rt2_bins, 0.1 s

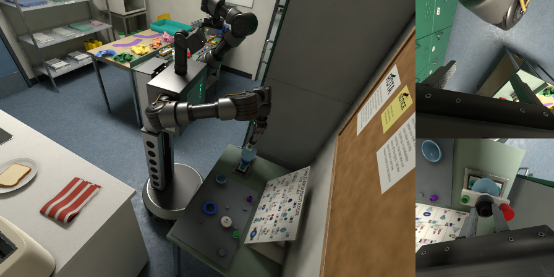R 497 41 1000, 1 0 -100, -32 95 0, 29. L 75 380 1361, -6 14 -99, -99 -12 4, 110. Base. Camera 484 -893 1807, -19 69 -69, 93 35 9

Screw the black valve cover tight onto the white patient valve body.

0 128 128 128 128 128 162 187 128 128 128 128 128 128 0 128 128 128
